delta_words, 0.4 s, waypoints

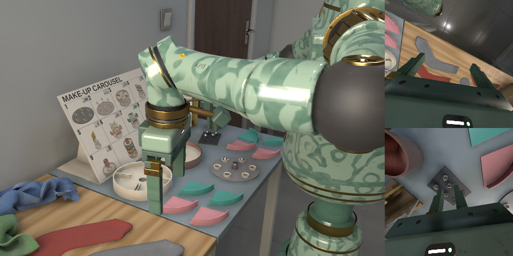R 102 611 1435, 1 100 -1, 70 -2 -71, 25. L -30 358 572, 1 100 1, -27 1 -96, 110. Base. Camera 1440, 1 40 92, 100 -3 0

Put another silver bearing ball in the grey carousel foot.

R down 30 near 2 tipaway 0 L right 0 B500500500
